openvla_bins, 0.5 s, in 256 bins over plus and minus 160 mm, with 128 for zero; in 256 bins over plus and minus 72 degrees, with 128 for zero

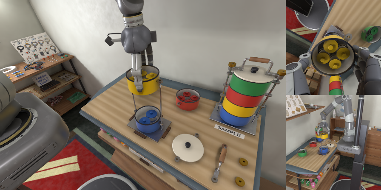R -4 -80 524, 13 76 64, 11 -65 75, 122, tips 0 -74 176, 30 64 178, 0 72 177, -30 66 178. Base. Camera 582, -11 -78 -62

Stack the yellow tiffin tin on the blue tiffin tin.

128 134 133 128 128 128 180 128 128 128 128 128 128 128 128 128 128 128 128 128 128 128
